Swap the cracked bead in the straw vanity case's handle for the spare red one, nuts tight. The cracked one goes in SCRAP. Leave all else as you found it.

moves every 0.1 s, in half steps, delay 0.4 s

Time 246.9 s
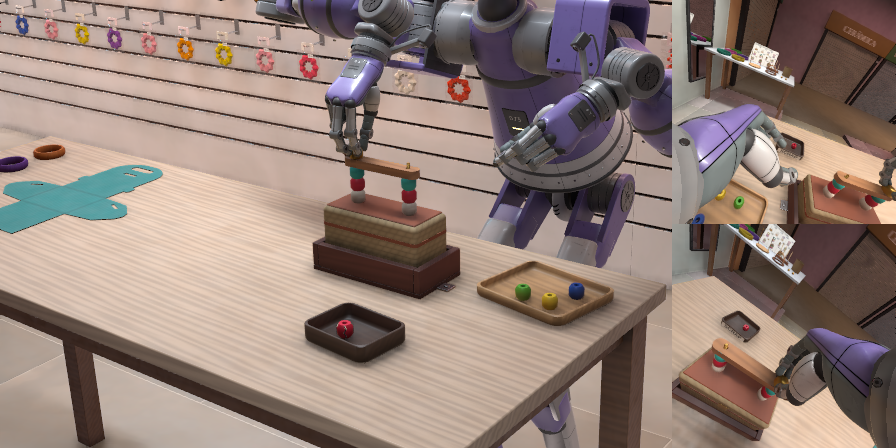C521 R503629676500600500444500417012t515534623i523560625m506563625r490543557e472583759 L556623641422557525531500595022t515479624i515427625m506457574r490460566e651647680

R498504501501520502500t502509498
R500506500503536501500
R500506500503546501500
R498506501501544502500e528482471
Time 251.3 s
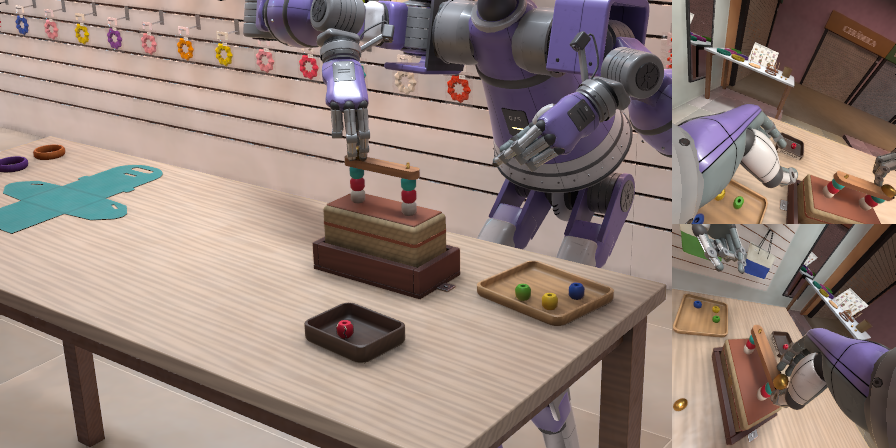C521 R502630676500600499505499400030t515524625i524569625m506569625r490541566e465592766 L556623641422557525531500595022t515479624i515427625m506457574r490460566e651647680

Rt501510497i499495499m500495499r500500497
Rm500495499r500500497
Rt501511497i499496499m500494498r500500497
Rt501514495i499495498m500493497r500500497
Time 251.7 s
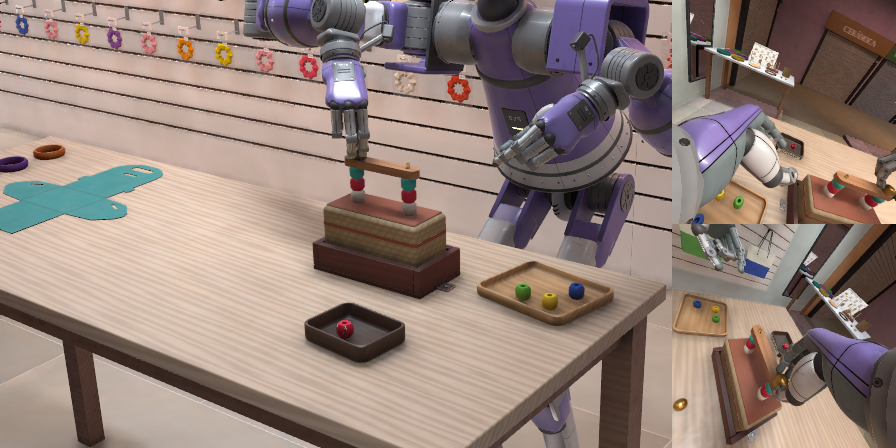C521 R502630676500600499504499400016t515532624i524563625m506564625r490541564e465592767 L556623641422557525531500595022t515479624i515427625m506457574r490460566e651647680

Rr500501497
Rt502515495i499493498m500492497r500501497
Rt502516495r500501497
hold
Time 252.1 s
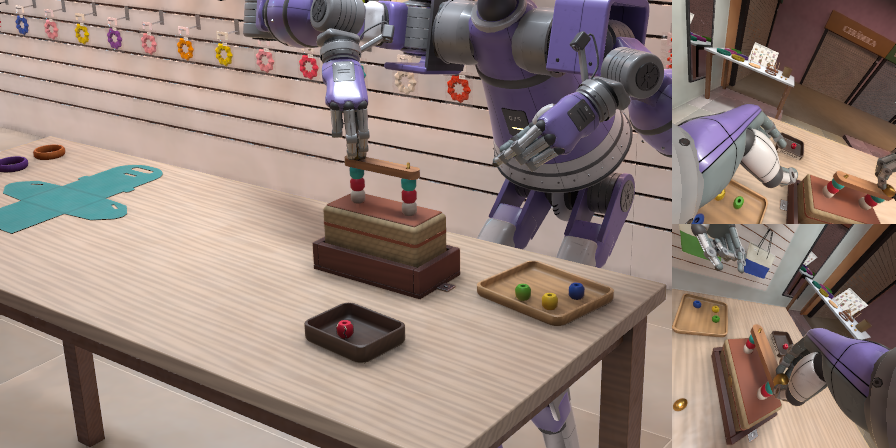C521 R502630676500600499504499400015t515532624i523562625m506563625r490541561e465592767 L556623641422557525531500595022t515479624i515427625m506457574r490460566e651647680

R500500500502504499500t502517495m499491497r500501498
R502498499502518499500i499493498
R502498499503534501500t502517494r500501499
R502500499501544502500
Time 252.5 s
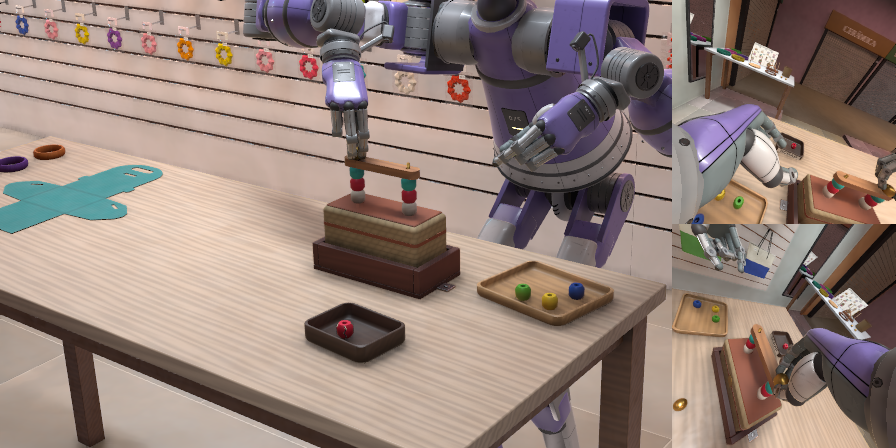C521 R502630676500600499504499400015t515533624i523562625m506563625r490542557e465592767 L556623641422557525531500595022t515479624i515427625m506457574r490460566e651647680

R500500500500548500500t503514496i499495499m500492497e514474484
R500498500500550500500
R500498500500550500500t506516495i499494498m500490496
R500500500500550500500t508519494i498493498m500489495
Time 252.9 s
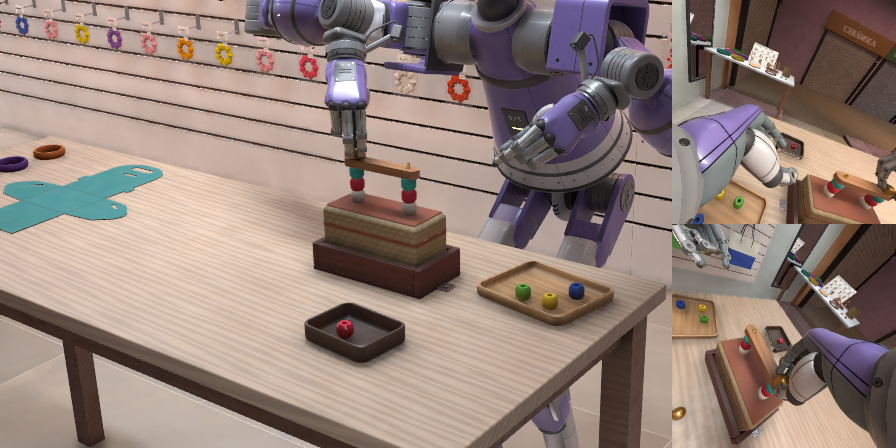C521 R502630676500600501483501401014t513533624i524561625m506563625r490543556e467590764 L556623641422557525531500595022t515479624i515427625m506457574r490460566e651647680

R500500500500544500500t510521492i498492497m499488494
R500498500500532500500
R500498500501522502500
R498498501501518502500t511520492e513484489
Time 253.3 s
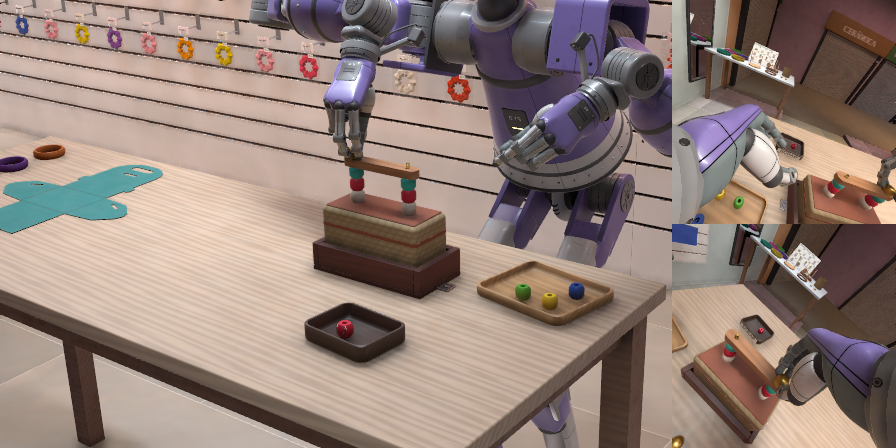C521 R502630676501600500449500414014t510533624i524561625m507563625r490543555e471585760 L556623641422557525531500595022t515479624i515427625m506457574r490460566e651647680

R498498501500516500500
R500500500500494500500
hold
hold
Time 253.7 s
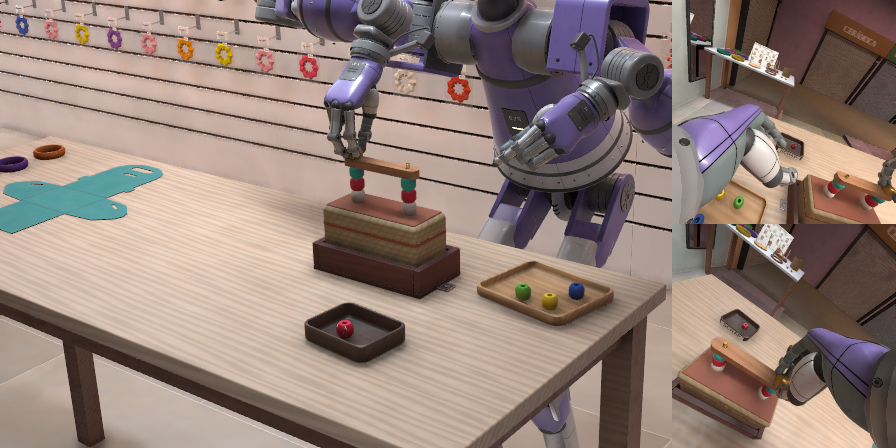C521 R503630676500600500434500425014t512534623i524560625m505564625r490543555e474583756 L556623641422557525531500595022t515479624i515427625m506457574r490460566e651647680

hold
hold
R500498500t505511497i499495499m500493498
Rt501501500i500499500m500499500
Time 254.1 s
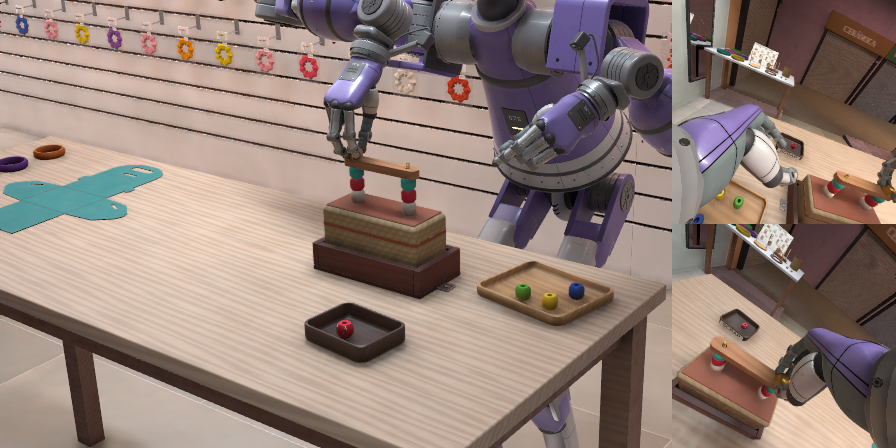C521 R503630676500600500436500423015t513533624i524561625m505564625r490543555e473583756 L556623641422557525531500595022t515479624i515427625m506457574r490460566e651647680

Rt500499500i500501500m500501500
Rt501499500i500502500m500501500
Rt501499500i500503500m500502500
Rt501498500i500503500m500502500
Rt501492500i500507500m500506500r500499503
Rt501493500m501505500r500497506
Rt501495500m501503500r500498507
Rm501499500r500499506
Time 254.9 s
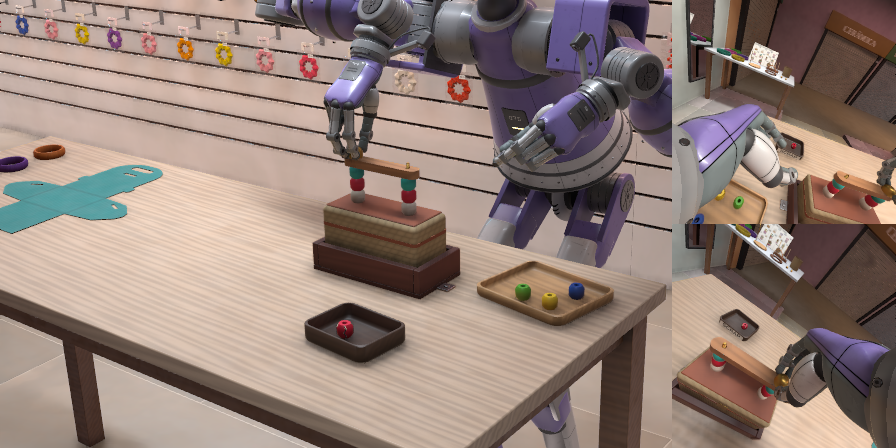C521 R502630676500600500436500423019t513531624i524564625m505566625r490543555e473583756 L556623641422557525531500595022t515479624i515427625m506457574r490460566e651647680

R503484501t501499501i499502501m500501500r500500504
R503462501m500501500r500500503
R518454509500494500500t501499500i500501500
R540464523500484500500
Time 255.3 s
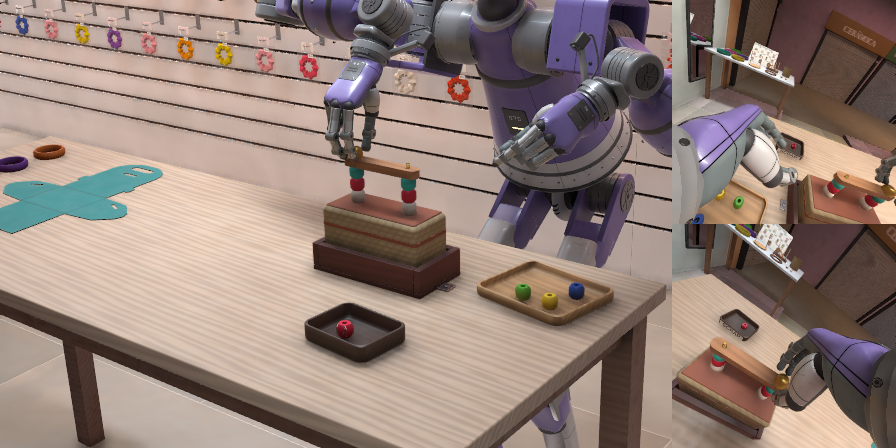C521 R503630676500600500436500423032t514524624i524570625m506571625r490541563e473583756 L556623641422557525531500595022t515479624i515427625m506457574r490460566e651647680

R563476533500476500500
R578490540500470500500
R579506541500464500500
R567518536502462499500
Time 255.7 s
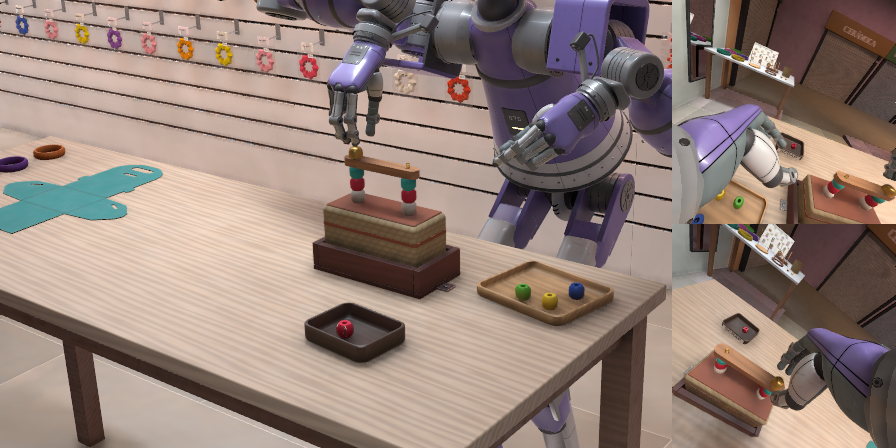C521 R507622678500600500440500420034t515522624i524571626m506572625r490541566e474580757 L556623641422557525531500595022t515479624i515427625m506457574r490460566e651647680

R554534529501464497500
R545550523501464497500e487528502
R536568518500464500500e485538501
R527584514500464500500e479550503
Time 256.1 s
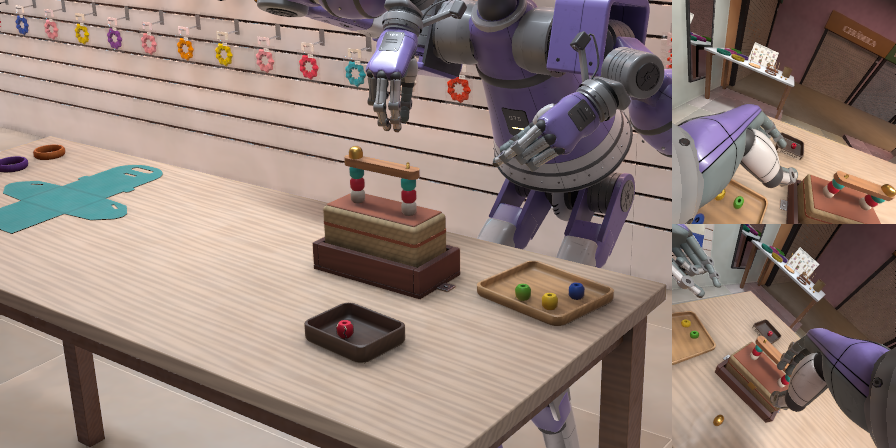C521 R523622687499600500462500407035t515522624i524571625m506572625r490541566e474580758 L556623641422557525531500595022t515479624i515427625m506457574r490460566e651647680

R518596509499464498500e481566503
R509602505500466500500e479568506
R501602502500468500500e481566512
R500600500500466500500
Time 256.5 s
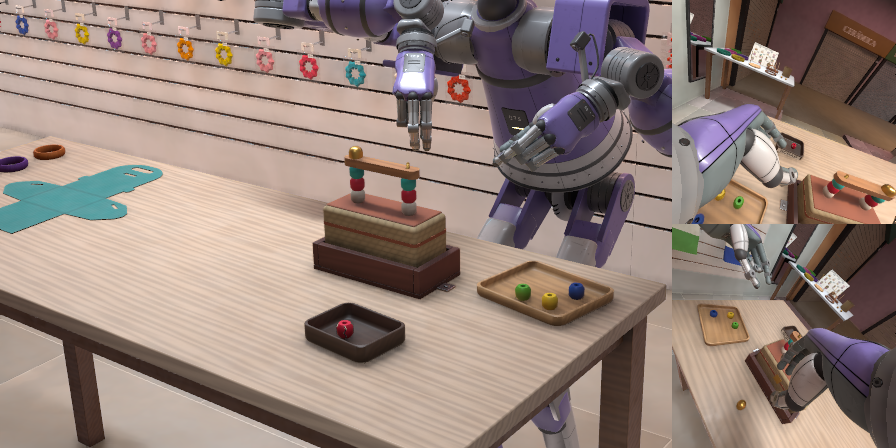C521 R530633690500600500485500401035t515522624i524571625m506572625r490541566e472585758 L556623641422557525531500595022t515479624i515427625m506457574r490460566e651647680

R500586500500470500500
R498566501500478500500
R500538500499488498500
hold
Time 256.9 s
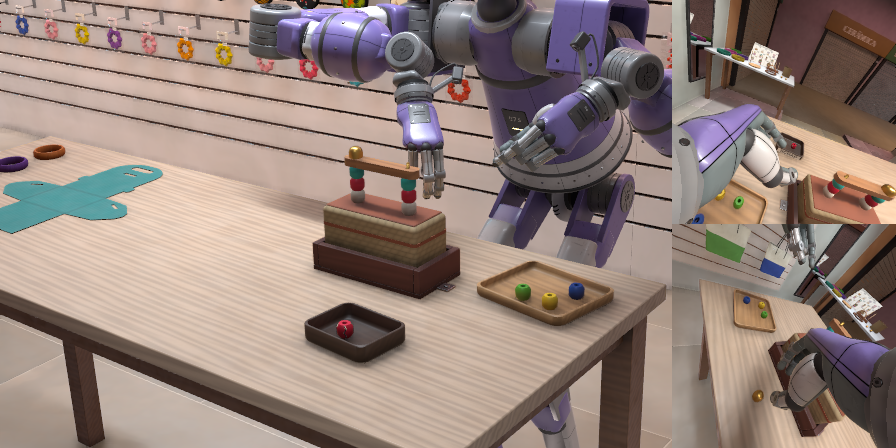C521 R532658691500600500514500401035t515522624i524571625m506572625r490541566e467602760 L556623641422557525531500595022t515479624i515427625m506457574r490460566e651647680

R500502500
hold
hold
R500512500
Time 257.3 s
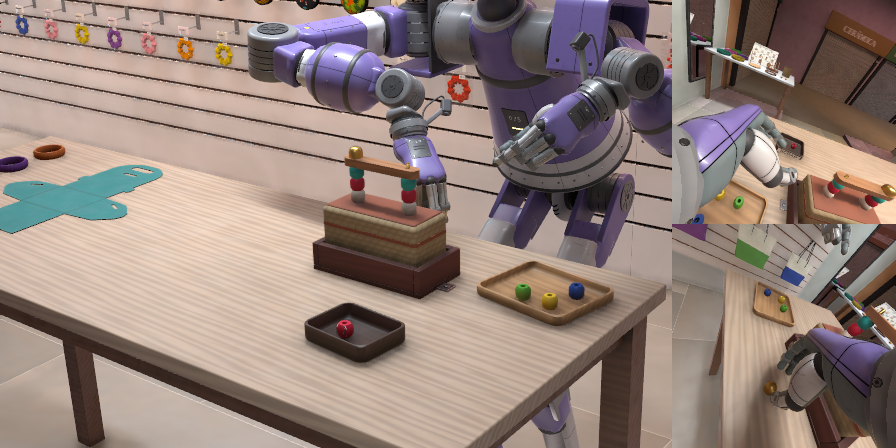C521 R532667691500600500524500403035t515522624i524571625m506572625r490541566e466609761 L556623641422557525531500595022t515479624i515427625m506457574r490460566e651647680

R497532499i500499500m500499500
R497544499t500502500e504520496
R500540500t500506499i499497499m500496499r500500499e504518496
R503526501500498500500t500501500i500499500m500499500r500499500e502516499
R500512500t500505499i500496499m500497499r500500499
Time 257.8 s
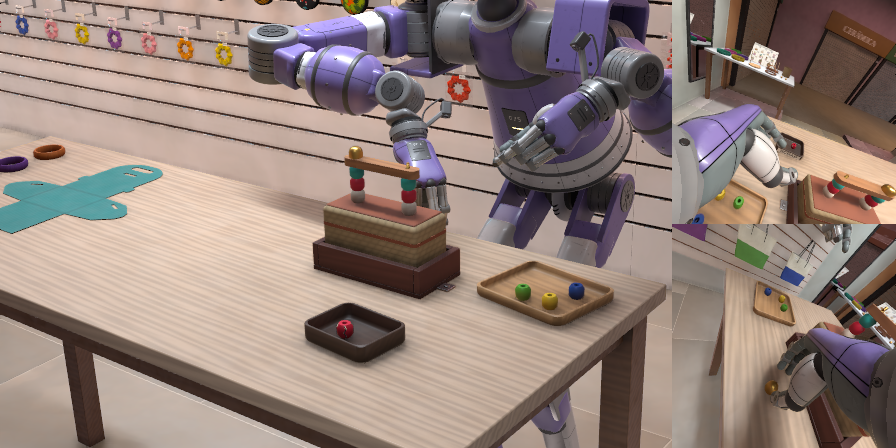C521 R532670691500600500524500403035t515522624i524571625m506571625r490541566e466611761 L556623641422557525531500595022t515479624i515427625m506457574r490460566e651647680

Rt500498500i500501500m500501500r500500501
Rt500498501m500500501
Rt500503501i500496501m500495501
Rt500510501i500490501m500489500
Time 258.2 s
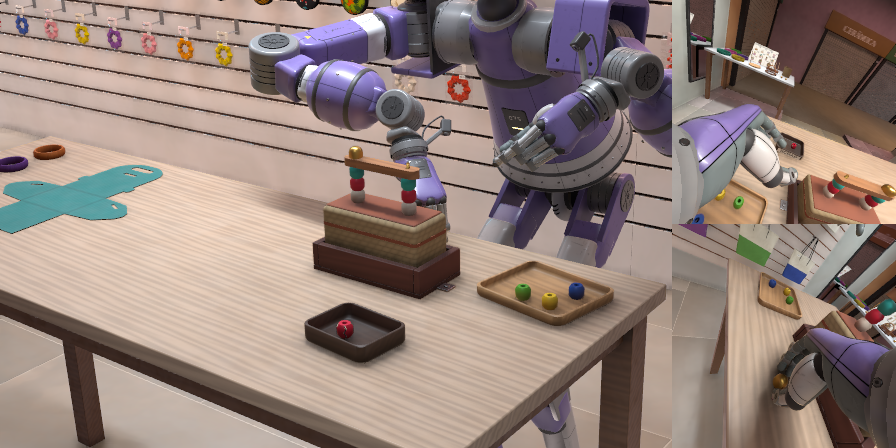C521 R532676691500600500525500403028t515526624i524569625m506569625r490540565e467614761 L556623641422557525531500595022t515479624i515427625m506457574r490460566e651647680

Rt500510500i500490500m500494499
Rt500505500m500495500
R500500500t500504498i500498499m500497499r500500499
Rt501510497i499496499m500495498r500500497
Rt501515495i498493498m500493497
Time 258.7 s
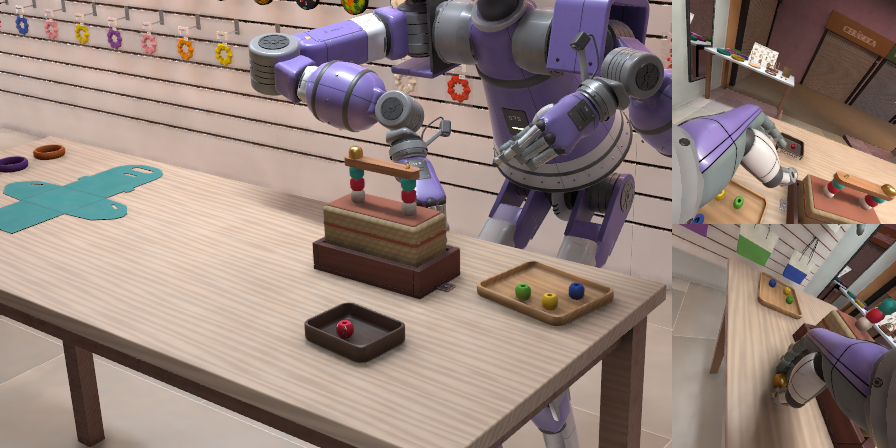C521 R532676691500600500525500403018t515530625i524563626m506562626r490540566e467614761 L556623641422557525531500595022t515479624i515427625m506457574r490460566e651647680

Rr500500497
Rt501515495i499492497m499492497r500500497
hold
Rr500500497
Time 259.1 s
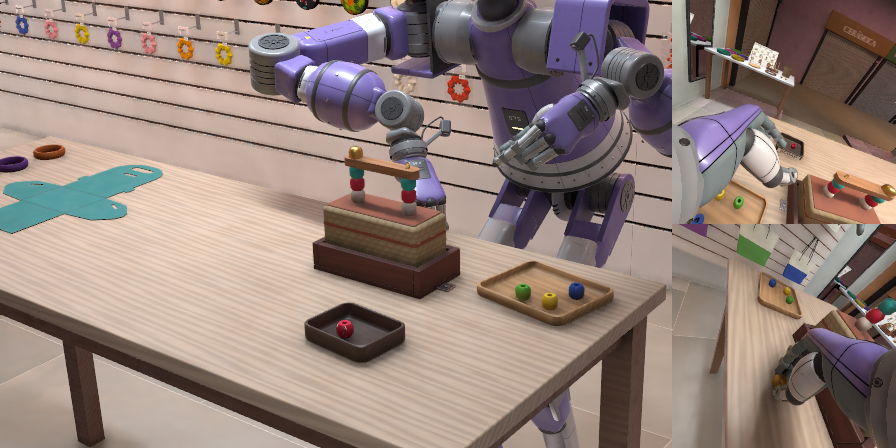C521 R532676691500600500525500403015t515531624i524562626m506561626r490540564e467614761 L556623641422557525531500595022t515479624i515427625m506457574r490460566e651647680

hold
Rr500501497
hold
hold
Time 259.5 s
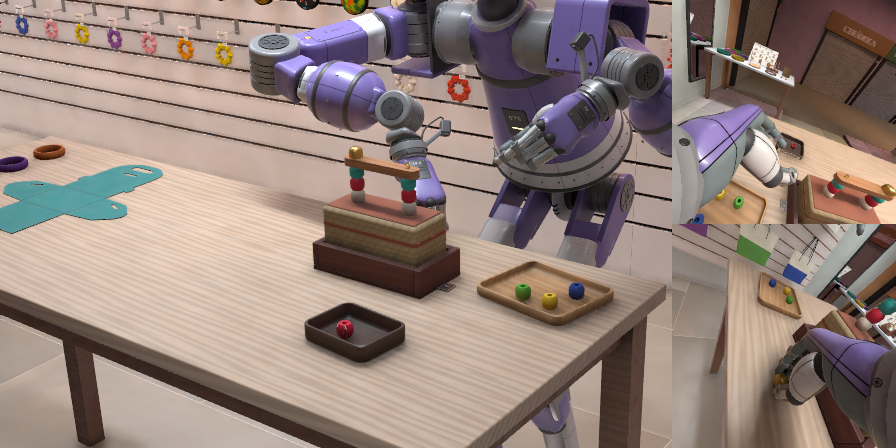C521 R532676691500600500525500403014t515532624i524561625m506560625r490540561e467614761 L556623641422557525531500595022t515479624i515427625m506457574r490460566e651647680

R500486500r500501498
R500464500
R499444498500496500500
R497434495500492500500
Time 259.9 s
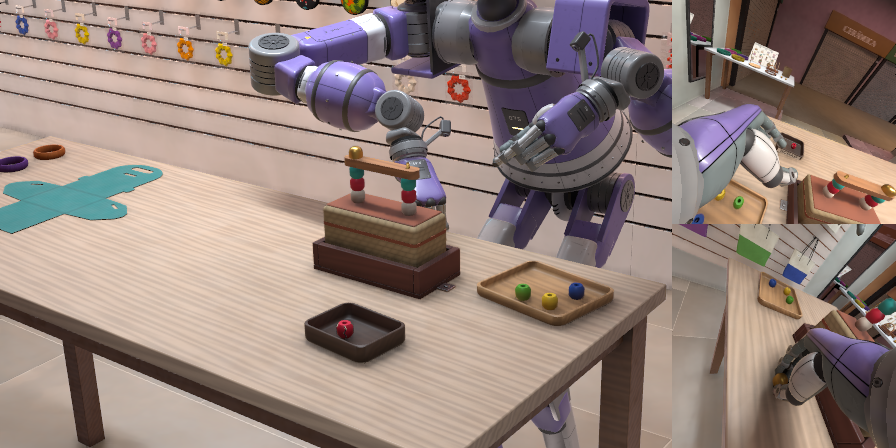C521 R532676691500600500525500403014t515532624i524561625m506560625r490541558e467614761 L556623641422557525531500595022t515479624i515427625m506457574r490460566e651647680

R496422488500484500500
R494410483500474500500e501434506
R493410477500468500500
R491420473500466500500
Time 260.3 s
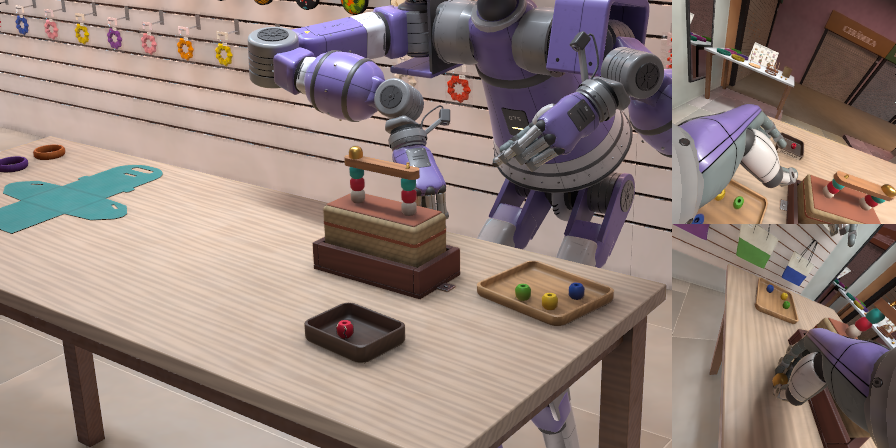C521 R532668691500600500526500404014t515532624i524561625m506560625r490542556e466608761 L556623641422557525531500595022t515479624i515427625m506457574r490460566e651647680

R489426463500466500500
R485426452500464500500
R482432442502466499500
R478438433500468500500
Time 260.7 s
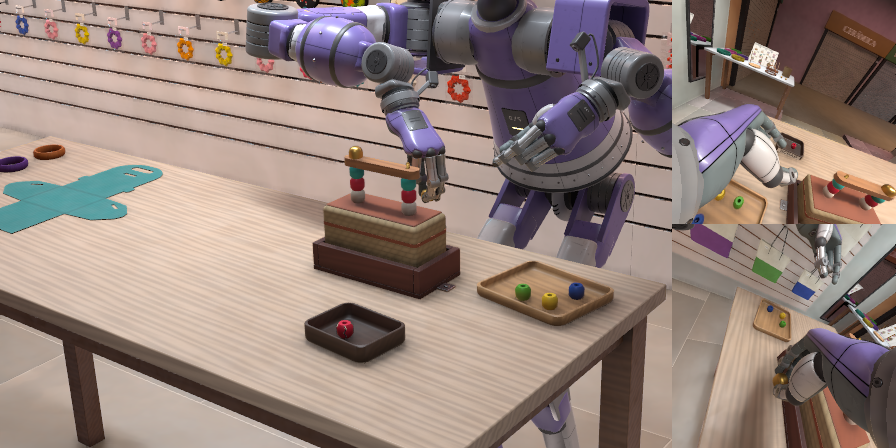C521 R530652688500600500541500409014t515532624i524561625m506560625r490542556e466598762 L556623641422557525531500595022t515479624i515427625m506457574r490460566e651647680

R475442427500470500500
R475448427500472500500
R479456435498476501500
R482470451498484501500
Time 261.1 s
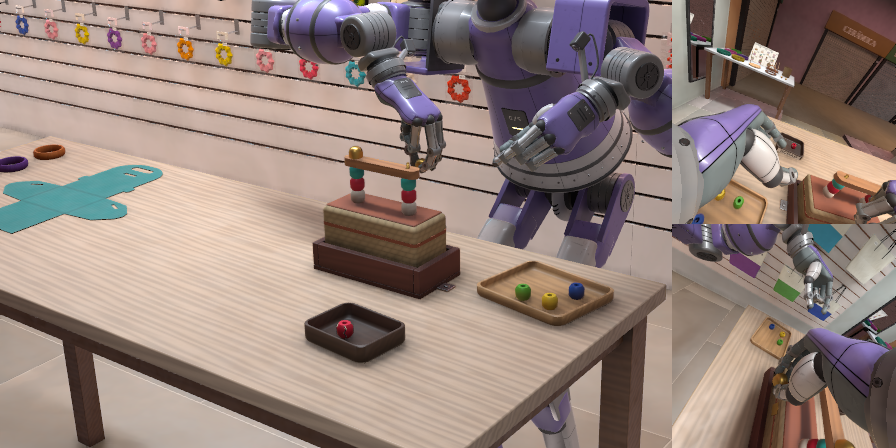C521 R527634676500600501565500424014t515532624i524561625m506560625r490542556e472595754 L556623641422557525530500595022t515479624i515427625m506457574r490460566e651647680

R488482470498490501500
R494492487
hold
hold
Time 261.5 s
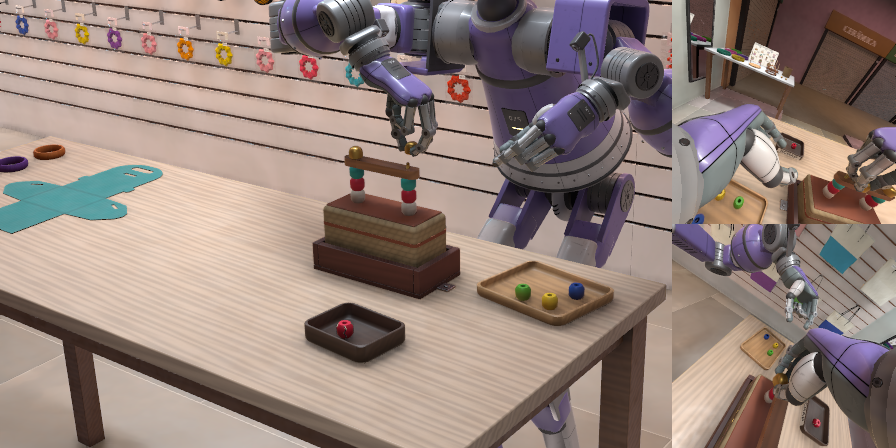C521 R522624662500600500579500438014t515532624i524561625m506560625r490542556e482594741 L556623641422557525530500595022t515479624i515427625m506457574r490460566e651647680

hold
R500504500
R499508498e500496500
R499510498
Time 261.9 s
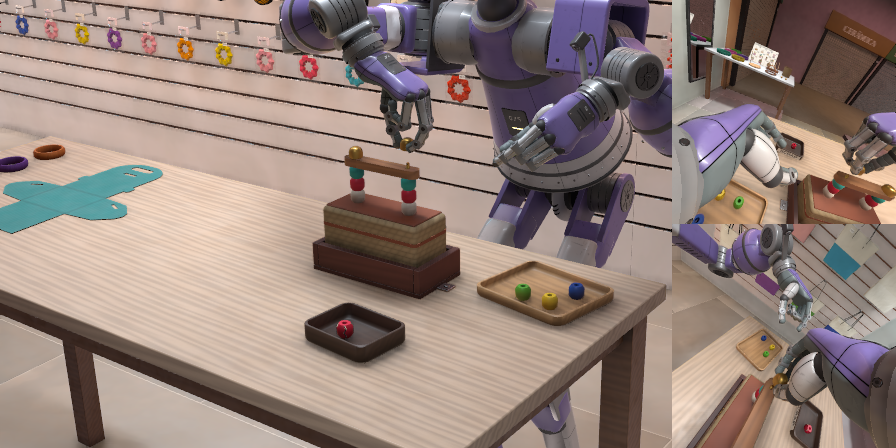C521 R521622659500600500580500441014t515532624i524561625m506560625r490542556e483593740 L556623641422557525531500595022t515479624i515427625m506457574r490460566e651647680

R500510500
R500512500t501514496i498491498r500501500
R498512501
R500510500
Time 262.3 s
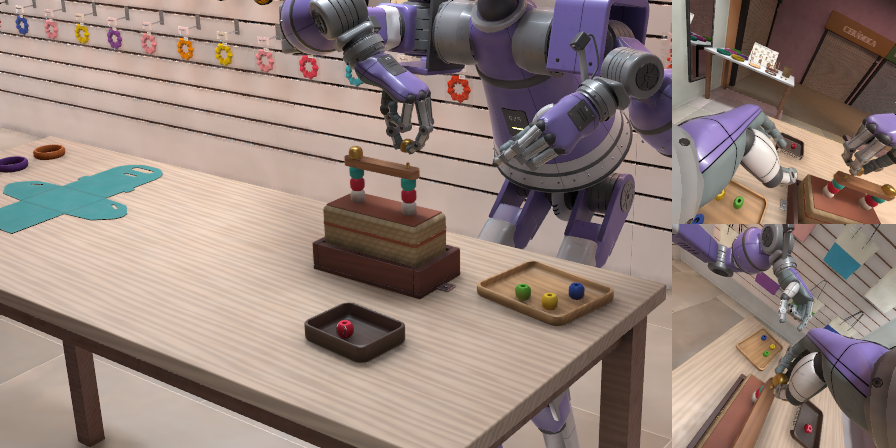C521 R521623659500600500580500440014t515532624i524561625m506560625r490542556e483593740 L556623641422557525531500595022t515479624i515427625m506457574r490460566e651647680

R500510500
R500510500
R500512500
R500512500
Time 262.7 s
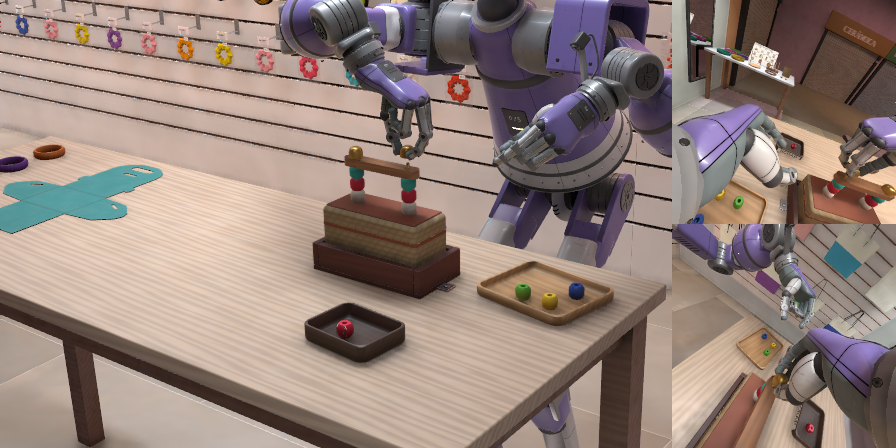C521 R521626659500600500580500440014t515532624i524561626m506560625r490543556e483595740 L556623641422557525531500595022t515479624i515427625m506457574r490460566e651647680

R500512500
R500508500
R498504501501500502500
R500500500
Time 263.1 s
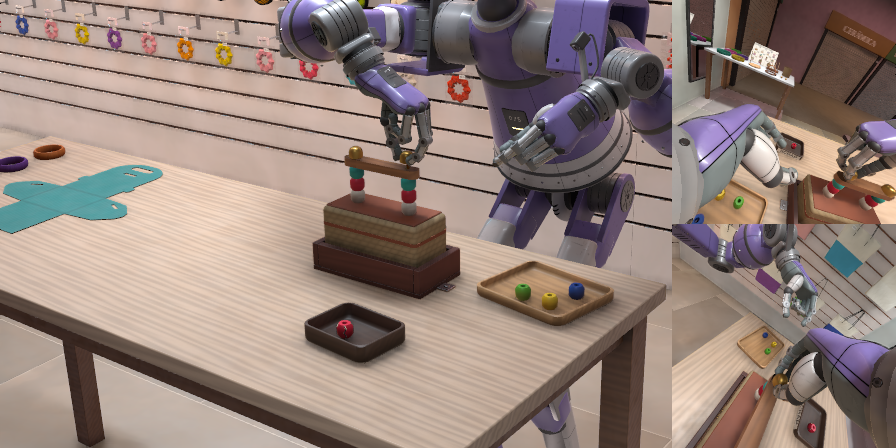C521 R521628659500600500580500440014t515532624i524561626m506560625r490543556e482596740 L556623641422557525531500595022t515479624i515427625m506457574r490460566e651647680

R500500500500500500500
hold
hold
hold
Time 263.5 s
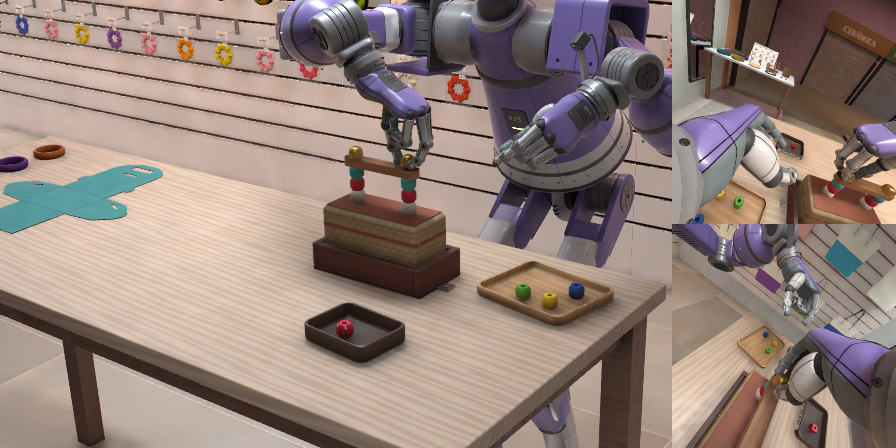C521 R521629659500600500580500440014t515532624i524561626m506560625r490543556e482596740 L556623641422557525531500595022t515479624i515427625m506457574r490460566e651647680

hold
R498500501501524502500t502516495i498491496
R498500501501550502500
R498500501500574500500
R498500501500590500500e487442533
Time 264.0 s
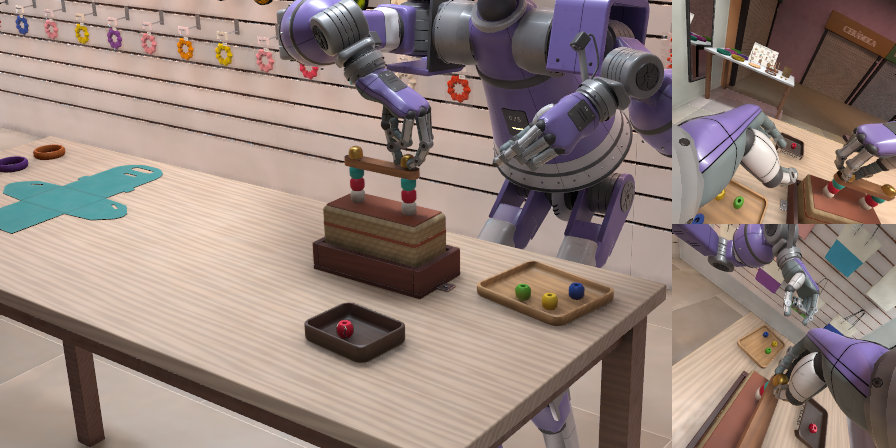C521 R521629659500600500580500440014t515532624i524560626m506560625r490543556e482596741 L556623641422557525531500595022t515479624i515427625m506457574r490460566e651647680

R498500501500598500500
R500498500500598500500
R500498500500604500500e540432491
R500498500500606500500
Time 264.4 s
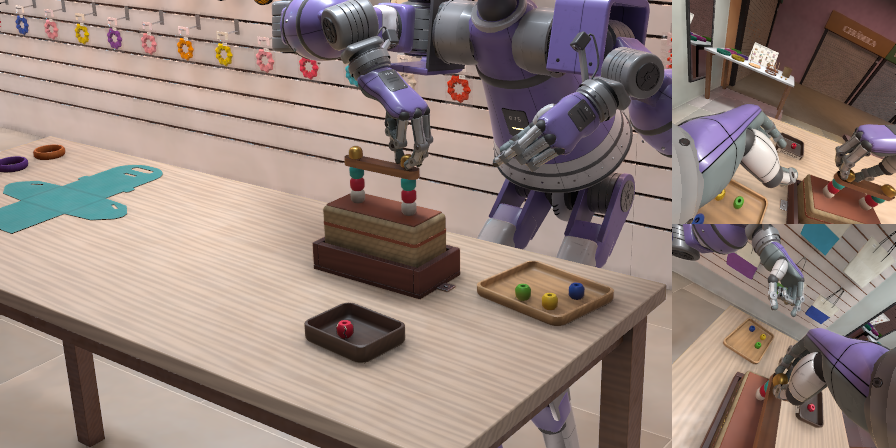C521 R521629659500600501550501413013t515532624i524561625m506560625r490543556e478589747 L556623641422557525531500595022t515479624i515427625m506457574r490460566e651647680

R500498500500612500500
R500498500500614500500e575486445
R499498498498614501500e577514435
R501498497498610501500e574542432
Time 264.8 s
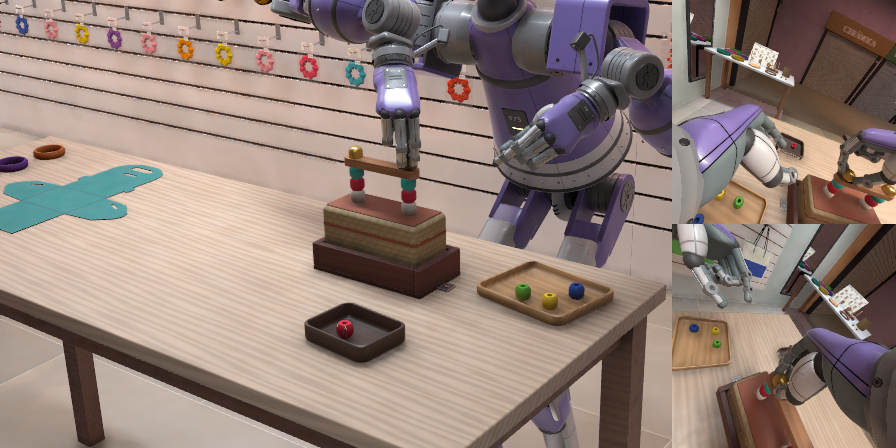C521 R521629659500600501479501402014t515532624i524561625m506560625r490543556e486576745 L556623641422557525531500595022t515479624i515427625m506457574r490460566e651647680

R502500499500590500500t501509497i499495498m500496498
R503500501502548499500t500501500i500499500m500499500
R501500502500506500500t500499500i500501500m500501500
R498500501500466500500t501499500i500502500m500502500
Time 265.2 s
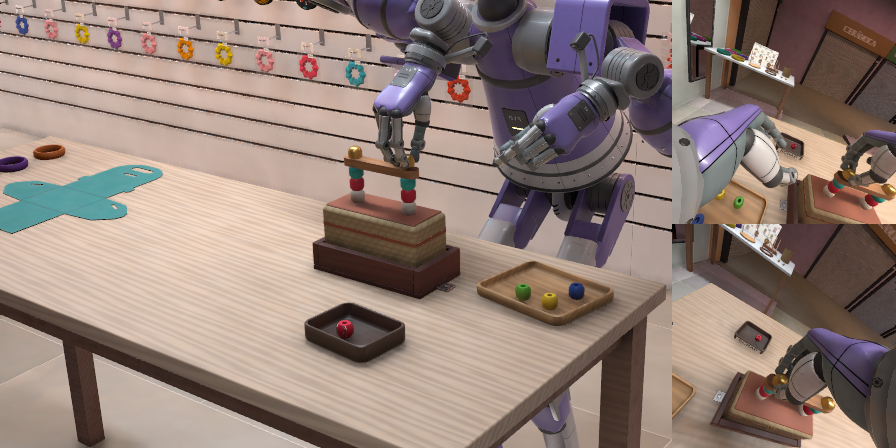C521 R521629659501600500413501450014t515532624i524561625m506560625r490543556e501578732 L556623641422557525531500595022t515479624i515427625m506457574r490460566e651647680

R498500501500434500500t501499500i500502500m500502500
R498500501500406500500t500498500i500503500m500503500
R498500501500394500500t499495500i500506500m500507500r500499503e417510552
R498500501499388498500t499494499r500498506
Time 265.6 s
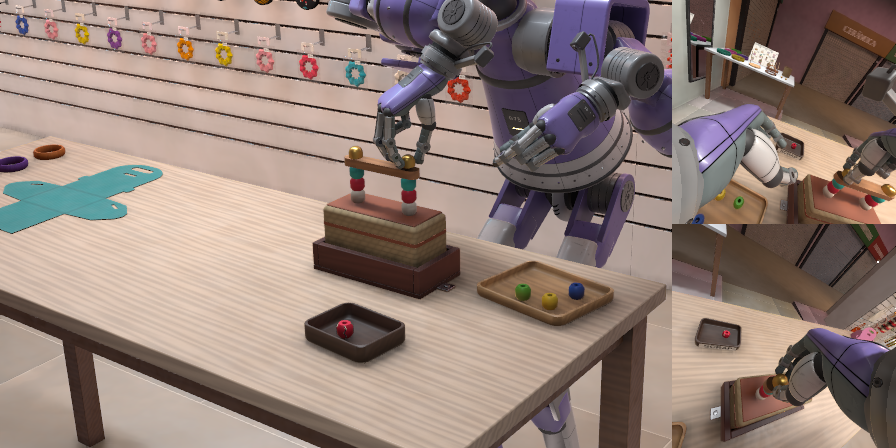C521 R522629659501600500403501474017t515530625i524562625m505561626r490543556e504580730 L556623641422557525531500595022t515479624i515427625m506457574r490460566e651647680

R501500502501388497500t500497500m501504500r500497507e427532552
R498500501499388498500r500499505
R498500501499390498500t500501500r500500504
R497500499499392498500
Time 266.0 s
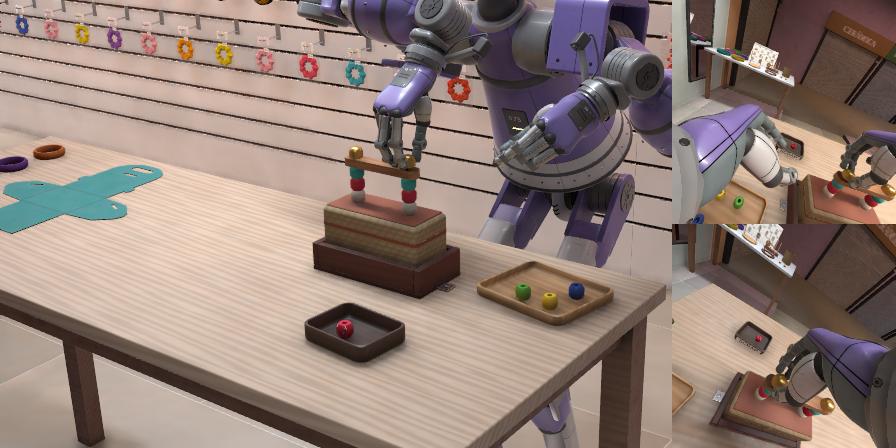C521 R521629659500600501441500419026t515526625i524567625m506566626r490542558e487582741 L556623641422557525531500595022t515479624i515427625m506457574r490460566e651647680

R499500498499398498500t500505500i500497500m500496500r500500502
R499502498499398498500t500510500i500491500m500494500
R499502498500402500500t500510500i500490500m500494500e533532459
R500500500498436501500t500505500i499500500m500494500
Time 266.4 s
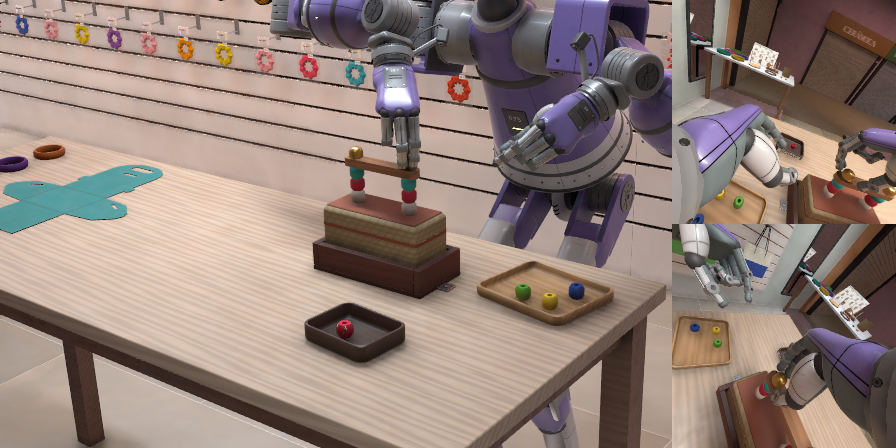C521 R521629660500600501509501400030t515524625i524569625m506569626r490541564e479589746 L556623641422557525531500595022t515479624i515427625m506457574r490460566e651647680

R500500500498476501500t500501499i499497499m500498499
R498500501500520500500t501508497i499494498m500497498r500500498
R498500501500552500500t501511496i499492498m500496497r500500497
R498500501500578500500r500500497e470468535
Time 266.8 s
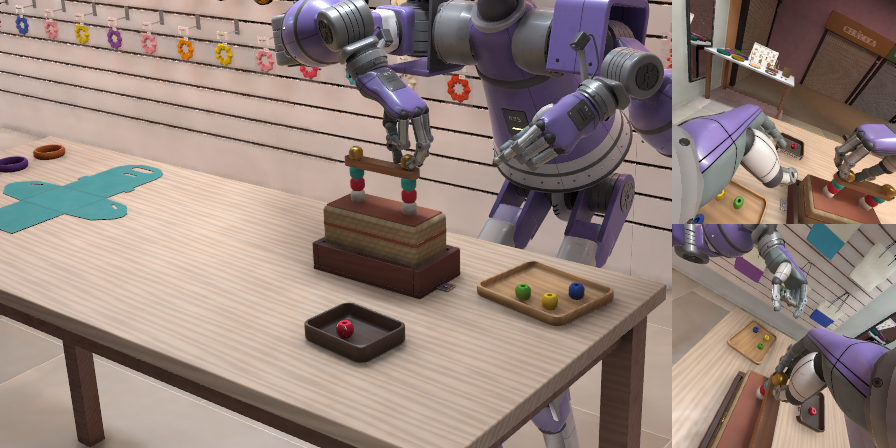C521 R521629659500600501578501437017t515532625i525563626m506563626r490541566e482599740 L556623641422557525530500595022t515479624i515427625m506457574r490460566e651647680

R501498502501596502500t501512497i499492498m499494498r500500497
R501498502500600500500t502513496i499491497m499494498r500500497
R500498500498602501500t502514495i498491497r500500497e515440504
R502500499500604500500r500501497
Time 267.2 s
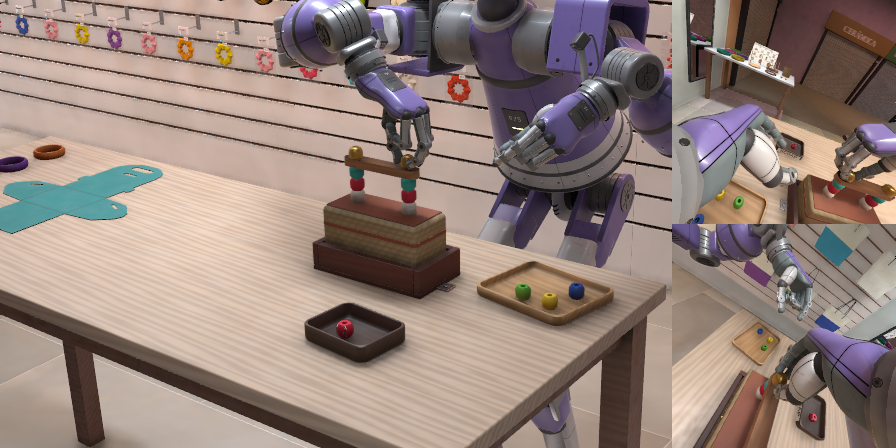C521 R521629659500600501563501423015t515533624i524563626m507562625r490541564e478597744 L556623641422557525531500595022t515479624i515427625m506457574r490460566e651647680

R502500499500608500500r500501497
R502498499500612500500e569458455
R501498497500616500500t502514496r500501498
R501498497498614501500
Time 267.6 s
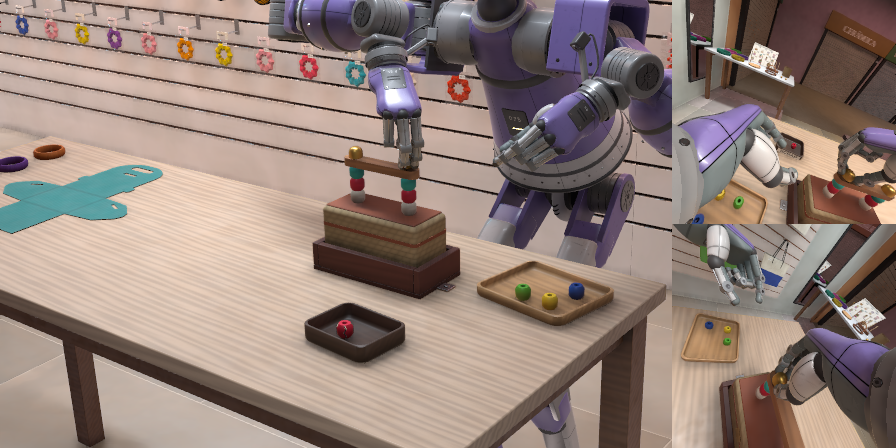C521 R521629660500600501495501400014t515533624i524563625m506561625r490541560e481585745 L556623641422557525531500595022t515479624i515427625m506457574r490460566e651647680

R502498499498610501500e586514440
R502500499500584500500t501507498i500496499m500498499
R503500501502544499500t500500499i500501500m500500499r500499501
R501500502500496500500t500499500m500501500
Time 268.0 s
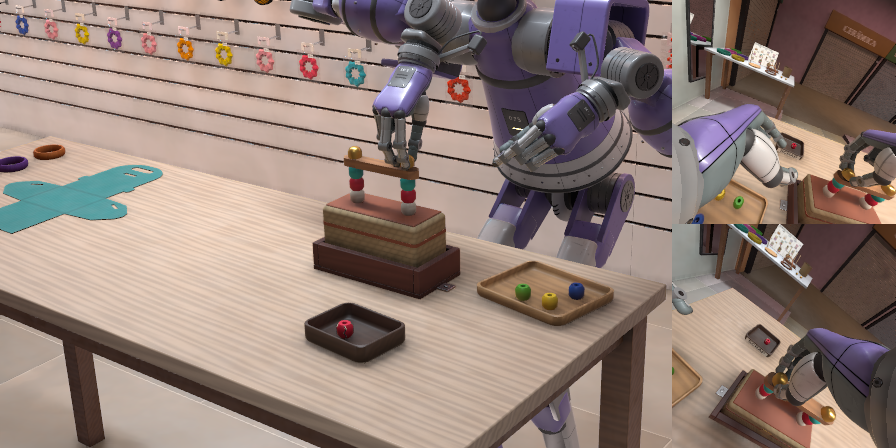C521 R521629659501600501423501436014t514533624i524563625m506561625r490542557e497579735 L556623641422557525531500595022t515479624i515427625m506457574r490460566e651647680

R498500501500458500500t501499500i500502500m500501500
R497500499500428500500t501498500i500502500m500502500
R498500501500404500500t500498500i500504500m500504500e422496550
R498500501500392500500t500496500i500504500m500505500r500499503
